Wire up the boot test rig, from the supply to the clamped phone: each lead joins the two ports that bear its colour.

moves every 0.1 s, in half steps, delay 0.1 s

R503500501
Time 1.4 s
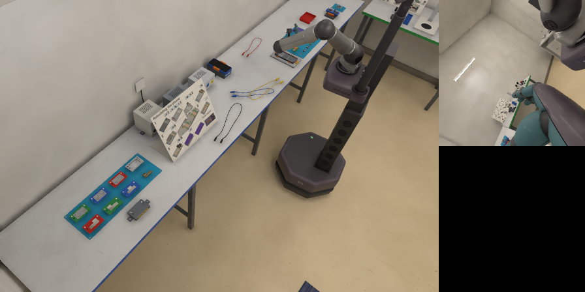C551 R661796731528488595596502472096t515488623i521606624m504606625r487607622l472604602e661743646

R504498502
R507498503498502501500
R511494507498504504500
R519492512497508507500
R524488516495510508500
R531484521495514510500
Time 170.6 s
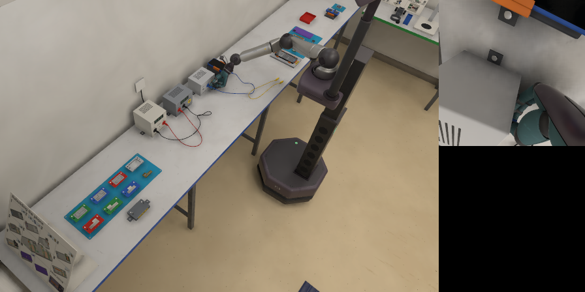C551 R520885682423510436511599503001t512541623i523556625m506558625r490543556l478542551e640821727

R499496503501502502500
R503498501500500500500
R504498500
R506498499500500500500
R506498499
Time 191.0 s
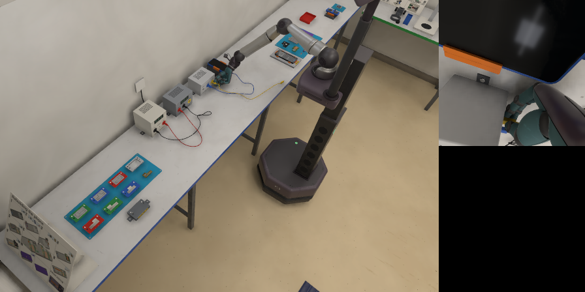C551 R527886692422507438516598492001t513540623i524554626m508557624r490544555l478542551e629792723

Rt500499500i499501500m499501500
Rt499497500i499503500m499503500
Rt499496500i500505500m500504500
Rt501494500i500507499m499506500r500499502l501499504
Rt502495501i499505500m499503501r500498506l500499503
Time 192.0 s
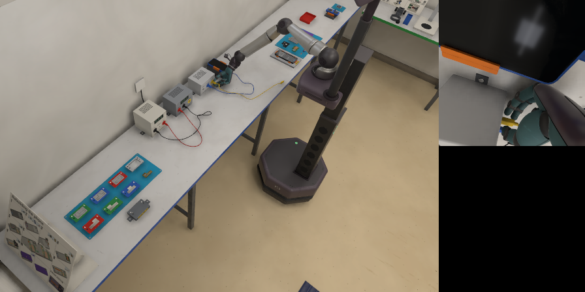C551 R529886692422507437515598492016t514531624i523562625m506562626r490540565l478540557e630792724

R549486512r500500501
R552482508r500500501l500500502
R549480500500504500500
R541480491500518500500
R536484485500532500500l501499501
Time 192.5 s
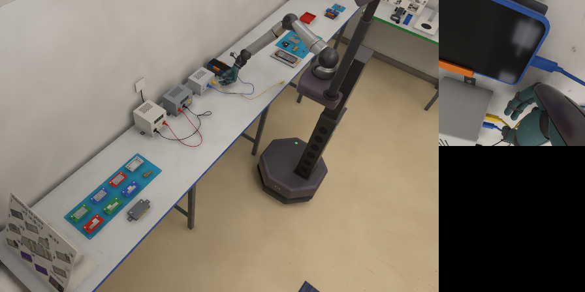C551 R539882693420507441515598491016t514531624i523562625m506562626r490540566l478540559e638786730

R532486480500540500500
R530488477500542500500
R528488476500542500500
R528488476500542500500
R526488477500544500500e559584525
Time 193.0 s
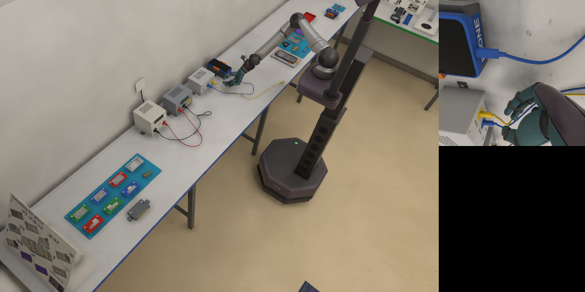C551 R545880690405507469512598487016t514531624i523562625m506562626r490540566l479539560e652792738

R525486476500544500500
R523486477501544502500
R524484478502540499500
R524478485507526489500
R525470492514508477500
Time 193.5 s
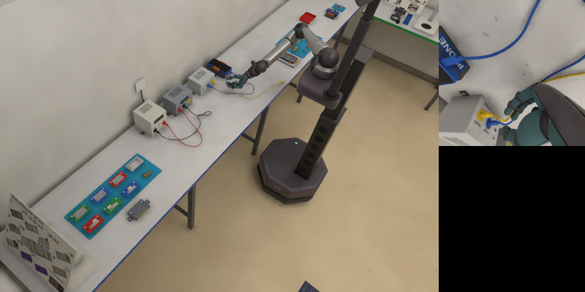C551 R550877686400509499509598485016t514531624i523562625m506562626r490540566l479539560e659808739

R525468503518494468500
R526470512519490465500
R526472519519490465500
R523472523519490465500e458360453
R523476526520490464500
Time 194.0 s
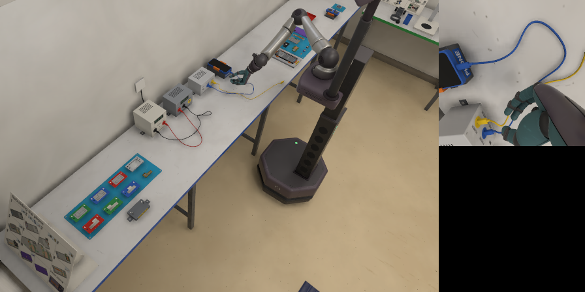C551 R556871688406535497535594501016t514531624i523562625m506562626r490540566l479539560e648776734

R522478529520490464500
R520480530521492466500
R520480530520492467500
R520482530520490467500
R520484530521490466500
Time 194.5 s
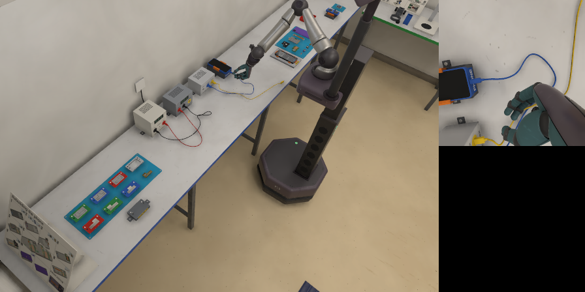C551 R561868695419559498557580518016t514531624i523562625m506562626r490540566l479539560e643758724

R519484528521490466500
R519484528521492466500
R519484528522490468500
R519484528522490468500
R521482527524490467500
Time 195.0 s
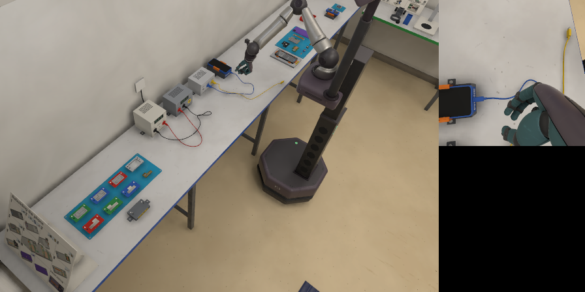C551 R566865703439579505575555537016t514531624i523562625m506562626r490540566l479539560e639755719

R524484525524494469500t501495501i500505500m500506500
R539488521518508475500
R555492518510522482500t500496500
R569494514505534485500
R576496510502538487500
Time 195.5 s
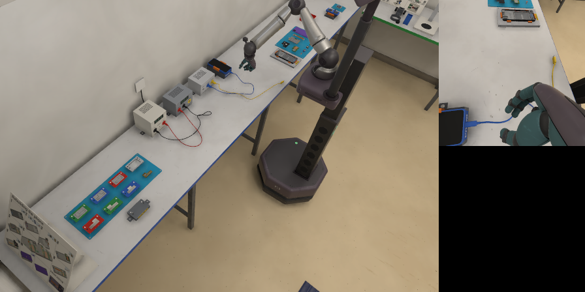C551 R576863707454587518586538535026t515526624i523567625m506568626r490540566l479539560e636752715

R578498504502540487500
R578500502502540487500
R578502497502540487500
R578502497499540487500
R578504497497540488500
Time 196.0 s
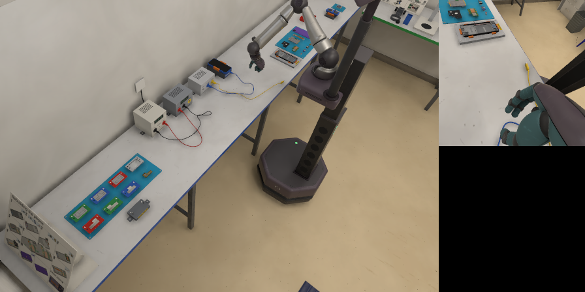C551 R593863708471591531596529506026t515526624i523567625m506568626r490540566l479539560e639750716

R578506497496540486500
R577508495496540486500
R577510495496540486500
R577514495495540489500e527510526
R575516497495540489500
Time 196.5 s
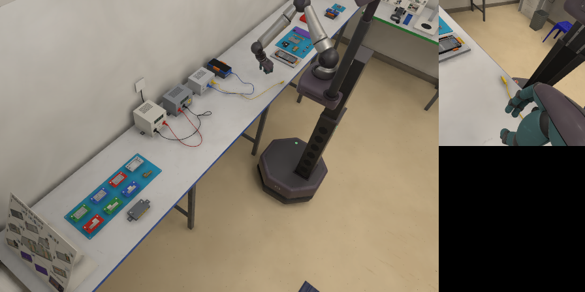C551 R611866707491594534595519475026t515526624i523567625m506568626r490540566l479539560e644751720

R575520497493538488500
R573522498493538488500
R573528500491540489500
R571532501492540491500
R568538503492540491500
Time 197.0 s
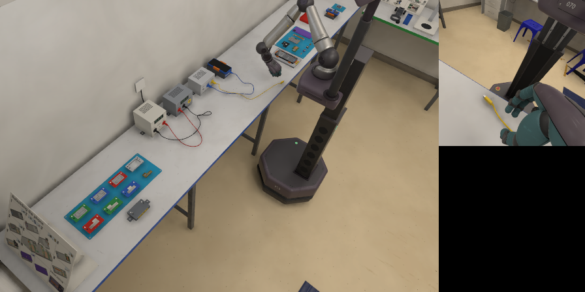C551 R629872707509595529584509446026t515526624i523567625m506568626r490540566l479539560e651755726

R560542503490538492500
R551542507490534492500
R539538507491526494500
R524524504495516496500
hold
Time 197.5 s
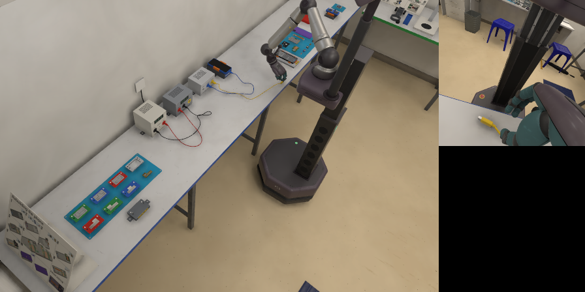C551 R639880708520596519569500427026t515526624i523567625m506568626r490540566l479539560e657762733

hold
hold
R513502511501500502500
R522508521
R531520528
R527530526
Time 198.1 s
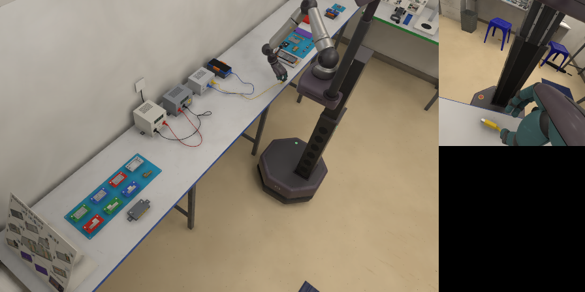C551 R642882710520596519568500427026t515526624i523567625m506568626r490540566l479539560e660762734

R520540518
R511544510
R504542502
R502536499
R501526497
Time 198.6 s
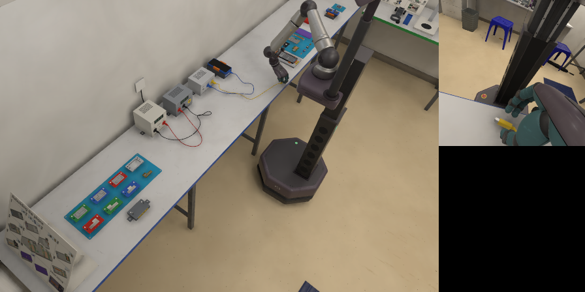C551 R645891714520596519568500427026t515526624i523567625m506568626r490540566l479539560e659769736

R501518497
hold
hold
R500502500t500505500i500495500m500495500
hold
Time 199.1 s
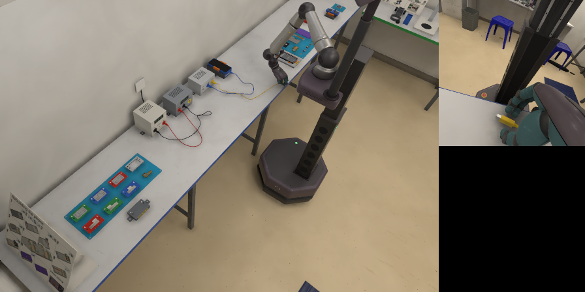C551 R645894713520596519568500427024t515527624i523566625m507567625r490540566l479539560e658771736

Rt500505500i500495500
Rt500504500i500495500m500495500
Rt500504500i500495500
Rt500504500i500494500m500495500
Rt500504500i500494500m499495500
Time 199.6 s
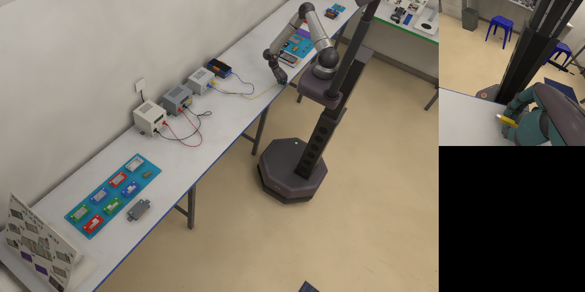C551 R645894713520596519568500427010t515535624i524557626m507561625r490540566l479539560e658771736

Rt500504500i500494500m499495500
Rt500499500i500499499m500495500
Rt500499500m500495500
Rm500495500
Rt501509498i499495499m499498499r500500499l500500499
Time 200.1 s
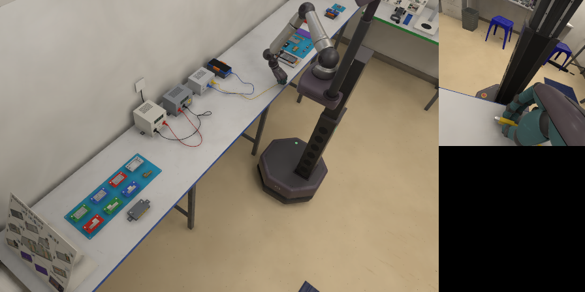C551 R645894713520596519568500427007t515534625i524555625m507556626r490540566l479539560e658771736

Rt502517494i498491497m499495497r500500497l500500498
Rt502522491i498488496m499493495l501500497
Rt502520492r500500497
Rt502519493i497488496r500500497l501501497
R502500499m500492497r500500497
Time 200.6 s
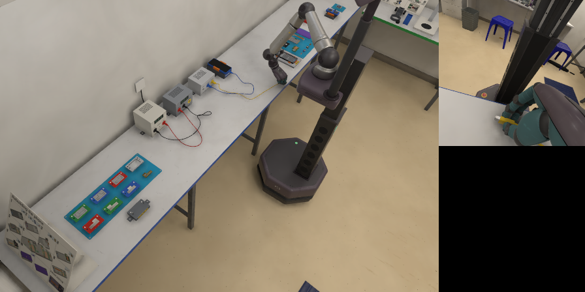C551 R645894713520596519568500427003t515537624i525554626m506556624r490540562l479539556e658771736

R502492499r500500497l500500498
R502482499r500500497l500500498
R502466499t502516494i497490496m499494497l500500498
R502456499t502514495i498492496m499495497r500501497l500501498
R502450499
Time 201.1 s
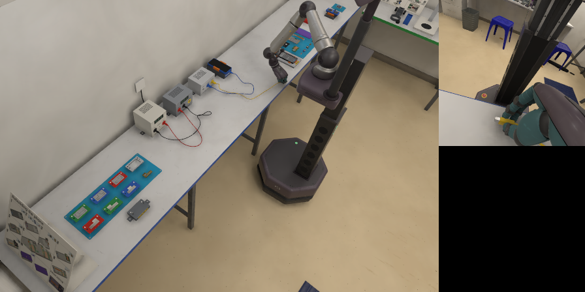C551 R645889713520596519568501427003t514537624i524553626m506557625r490540558l479540553e660767736

R502454499l500501499
R502468499r500501499l500501499
hold
hold
Rt503513496i497491497r499502499
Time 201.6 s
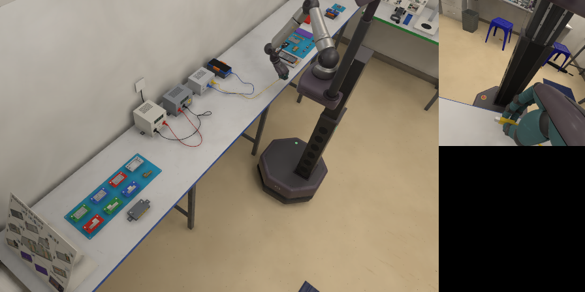C551 R645883713520596519568500427003t514537624i524554625m506557625r490541556l478541551e662762734

hold
B500501500
B500507500
B500519500
B501532500
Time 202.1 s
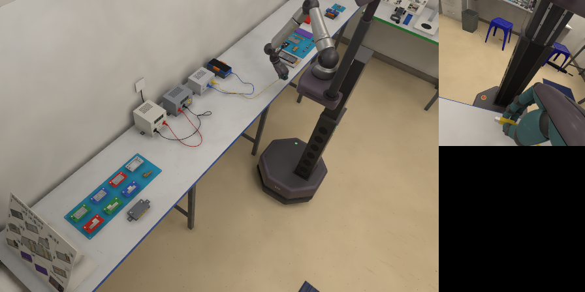C551 R644883711520596519568500427004t515537624i523554626m506557624r490543556l478541551e660762732

B501544500
B501553501
B501559501
B502562500
B502563500
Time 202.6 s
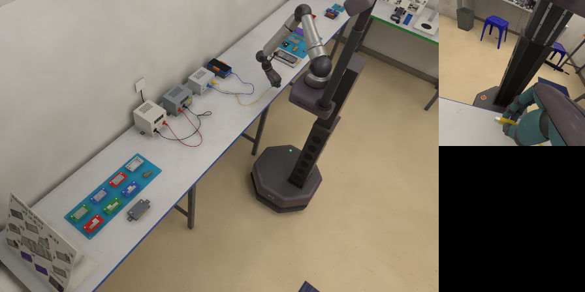C551 R626883687520596519568500427004t515537624i523554626m506557624r490543556l478541551e643762708

Ri498490496m500495498 B501560500
B501554501
B501545501
B501534500
B500522500
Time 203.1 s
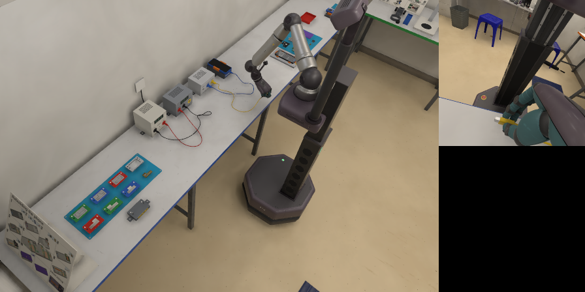C551 R610883664520596520568501427004t515537624i523553626m507557625r490543556l478541551e627762686

B500510500
hold
hold
hold
hold
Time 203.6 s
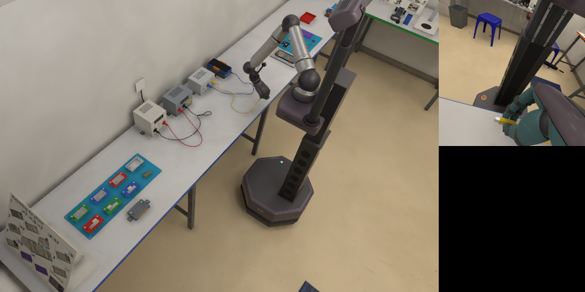C551 R609883663520596519568500427004t515537624i523553626m507557625r490543556l478541551e625762684

hold
hold
hold
R490488495501484502500m499496499
R477476488501468502500
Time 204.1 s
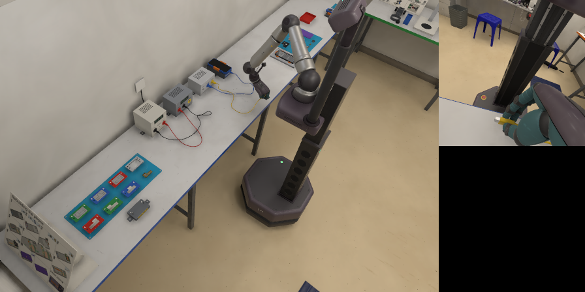C551 R608882662518596520572501431004t515537624i523553626m507557625r490543556l478541551e625762683

R465470481502458503500
R461472479502456503500
R459476478503456505500
R456478478503454505500
R454480479504454507500
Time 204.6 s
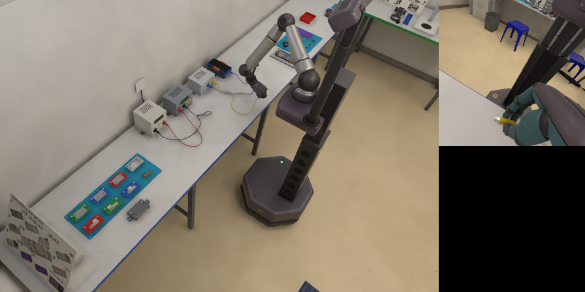C551 R598876658507596527591505460004t514537624i523553626m506557625r490543556l478541551e615757677

R452484475502456508500
R452486475503456510500
R452488475502456511500
R449490475501456513500
R447492474499458514500
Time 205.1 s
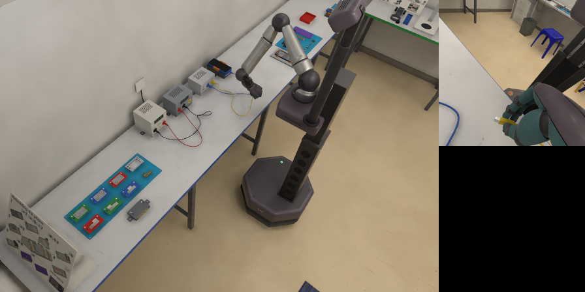C551 R587873653491596528599512490004t514537624i523553626m506557625r490543556l478541551e607753670

R445494475499458517500
R442494474497458518500
R442496474495458519500
R442498474495460522500e493498492
R441500475493462523500
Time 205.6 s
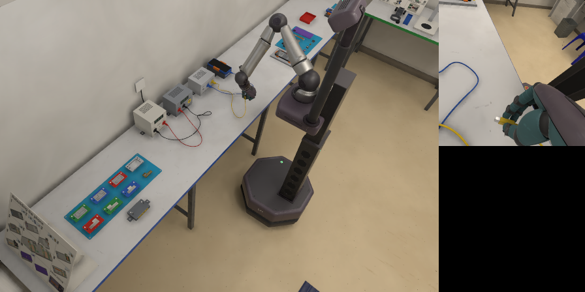C551 R571873646467593518593528525004t514537624i523553626m506557625r490543556l478541551e603751666

R439502476491464524500
R436504476488464526500
R436506476483466526500
R435508478482468528500i498489496m500495498
R435508481480470529500t503516494i498488495m500494497
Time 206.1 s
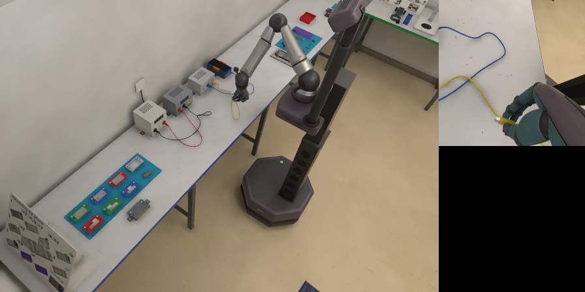C551 R556874641449586499578547542004t514537624i524553626m506557625r490543556l478541551e604752668

R432510480478472530500t504518494i497487495m499493497
R432512480475476529500t504519493i496488494
R433514482473478528500
R434516484470480528500
R434516488468482529500
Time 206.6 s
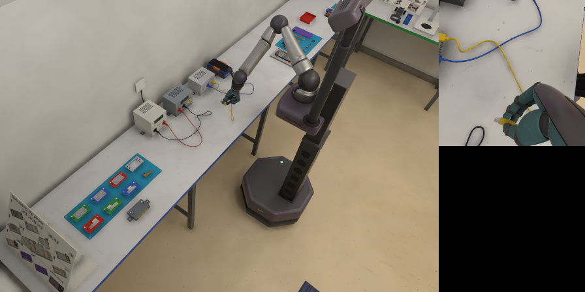C551 R538877635433568469554572543003t514537624i522553625m506556625r490543556l478541551e608760675

R434518488465486528500e530578550
R435520490464488526500
R438522491463490527500
R439524492463492527500
R440526494462494526500
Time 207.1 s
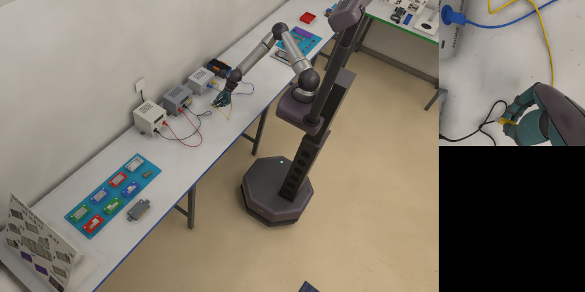C551 R523881632425541447534591523003t514537624i522553625m506556625r490543556l478541551e615780685

R441526499462496526500
R442526500462498526500
R448526503462500523500
R455526504466500521500
R472518503478500513500
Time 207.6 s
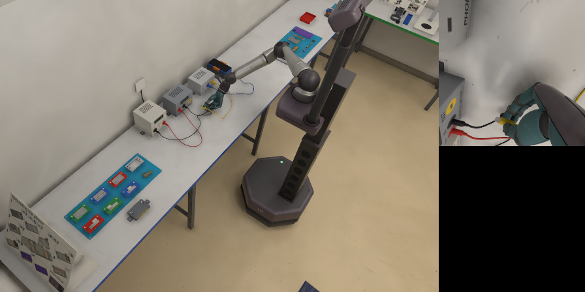C551 R511885632422513439519598498003t514537624i522553625m506556625r490543556l478541551e625817687

hold
Rt502515495i500492497m500495497l500501500
hold
hold
hold
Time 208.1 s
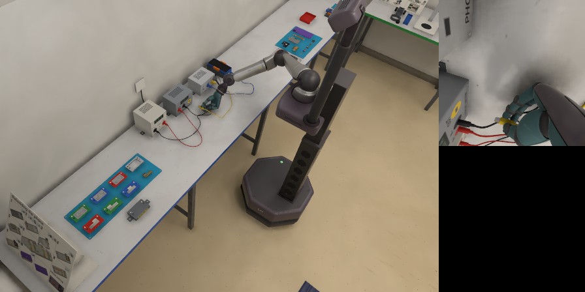C551 R509886632421508439516599493003t514537624i524553625m506556625r490543556l478542551e627823686

R490498506
R476498515
R464498522503500501500
R459498525
R461498524503500501500
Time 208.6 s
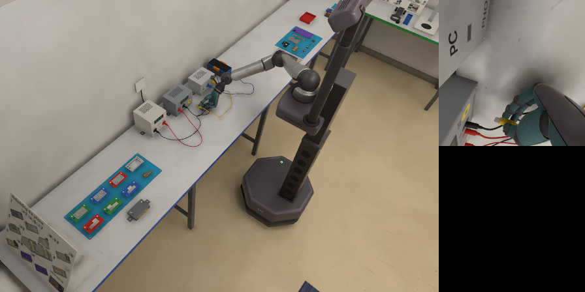C551 R503886636421509439516599494003t514537624i524553625m506557625r490543556l478542551e623824684

R463498525
R470498520
R475498517
R482498513
R487498510
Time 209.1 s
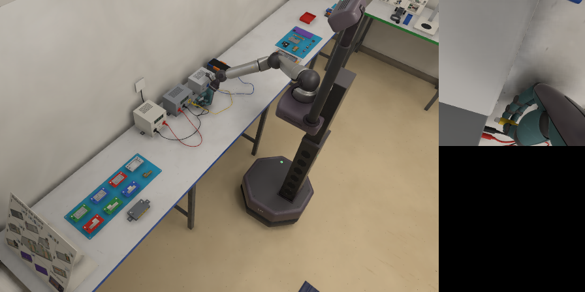C551 R496886640421509439516599495003t514537624i524553625m506557625r490543556l478542551e618826682

R491498508
R493498504
R493498504
R495498503
R496498505
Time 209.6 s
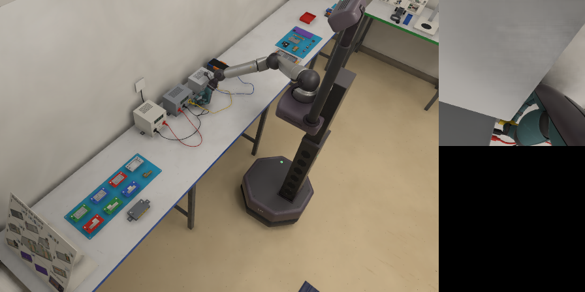C551 R494886641421509439516599495003t514537624i524553625m506557625r490543556l478542551e616826681

R496498505
Rt503516494i498491497m500493497
Rt504518493i497490496m500492496
Rt505520493i497489496m500491496
hold
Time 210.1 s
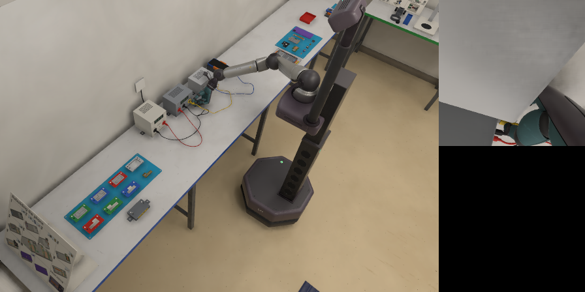C551 R494886642422509439516599495003t513537624i524553626m507557625r490543556l478542551e616826681

hold
R505498497
R512498493
R519498489
R521498488502500499500t504514495i498492496m499493497
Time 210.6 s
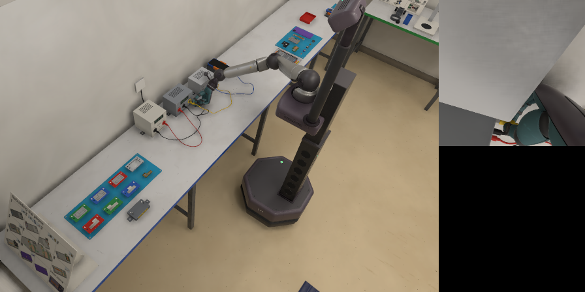C551 R495886641421509439516599495003t514537624i524553626m507557625r490543556l478542551e617826681

R514498489
Ri498492497
R503498498
hold
hold
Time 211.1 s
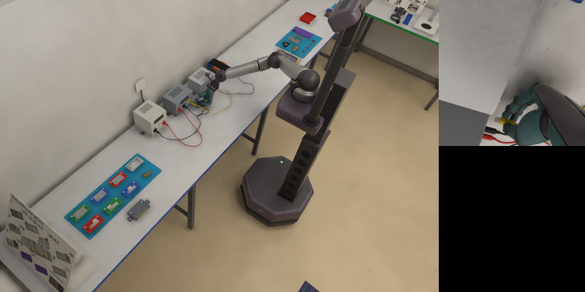C551 R497886640421510439516599496003t514537624i525554626m507557625r490543556l478542551e618825682

hold
hold
R503498501
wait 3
R499498503500502500500
R496498505500504500500
R494498506
R493500504
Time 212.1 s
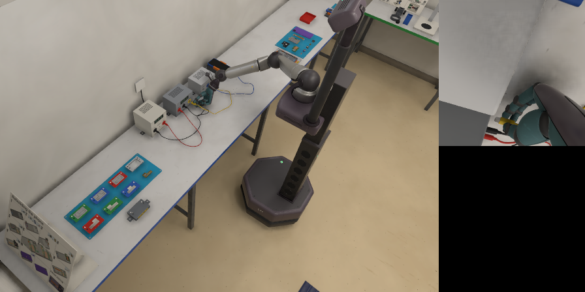C551 R496886641420510440516599495003t514537624i525554626m507557625r490543556l478542551e618825682

R493498504
R493498504
R493498504
R495500503
R498498504
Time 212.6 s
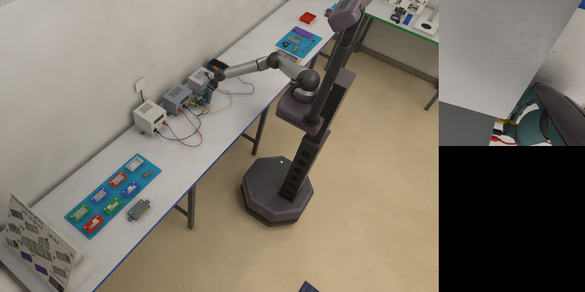C551 R495886642420510440516599495003t514537624i524553626m507557625r490543556l478542551e616825681

R498498504501502502500
R498498504t505516494i497491496
Rt505518493i497489495m499492496
Rt506520492m499491495
Rm499491496
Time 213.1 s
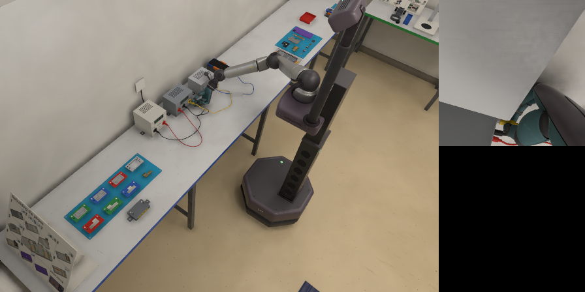C551 R494886642420510441516599496003t513537624i524553625m506557625r490543556l478542551e616825681

hold
Rt507525489i496487494m499489494l501499500
R496496505t509541477i494478489m499480489r500500501l501499501
R494496506t512551463i492472483m498474483
R491494508i492471482
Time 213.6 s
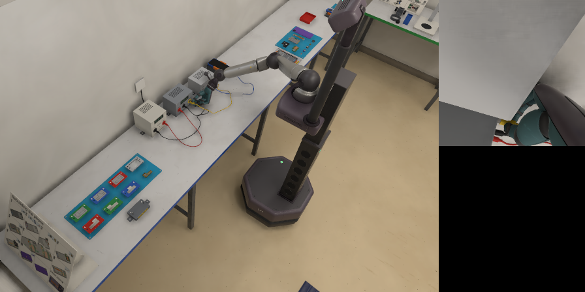C551 R494886642420510441516599496001t512539624i523553625m506556624r490543557l478541552e616825681

R491494508t513550462i492470482r500500499l500500499
R488492512t513550463m498473483
R487490513500502500500
R484488512
R482486513
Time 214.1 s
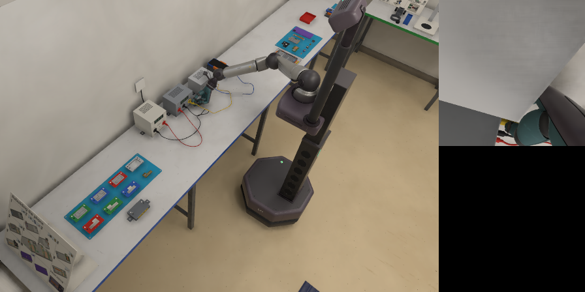C551 R493886643421511440517598496000t512539623i524553626m506557625r490542556l478541551e614825680

R482484516t512549463i492471483m498473483r500501500
R480482517
hold
hold
hold
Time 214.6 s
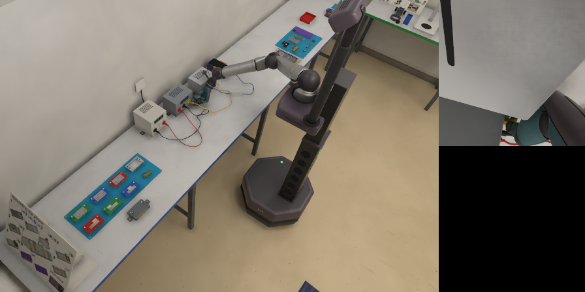C551 R492886643421512440518598495000t511540623i523554626m506557625r490543556l478541551e613825680

R491490508
R494492506
R498494501499502503500
R502496499500500500500
R505498497
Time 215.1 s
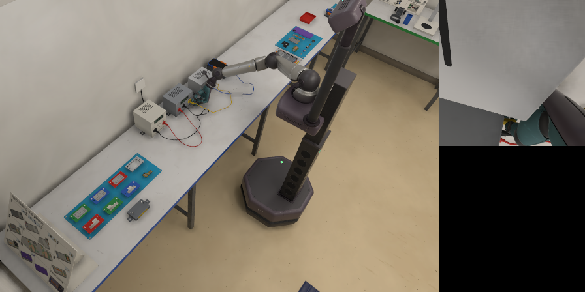C551 R492886643421512440519598495000t512540623i524554626m506557625r490543556l478541551e614825680

R508498498
hold
hold
hold
R502498499
hold
